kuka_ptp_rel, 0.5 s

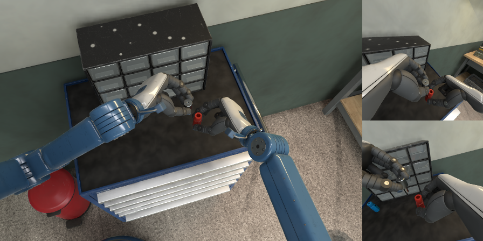R joints 65 24 -85 82 104 -32 16, 709 162 1085, -44 57 -70, 79 61 0, 17, tips 22 45 176, 33 82 178, 9 84 178, -14 61 79, -31 60 72. L joints 12 21 -17 135 -2 -92 87, 680 199 1190, 50 -43 -75, -65 -76 0, 17, tips 21 -46 176, 34 -85 178, 8 -84 178, -14 -60 80, -31 -60 72. Torso joints 604. Camera 380 -92 1968, 29 30 -91, 72 -69 0

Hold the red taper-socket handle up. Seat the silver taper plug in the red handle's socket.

R: PTP_REL {A1 0.08, A2 0.05, A3 -0.11, A4 0.19, A5 -0.17, A6 0.11, A7 0.25}
R: GRIP(1.8)
L: PTP_REL {A1 3.59, A2 -2.88, A3 -3.53, A4 -4.05, A5 -2.46, A6 -2.39, A7 -0.68}
L: GRIP(1.8)
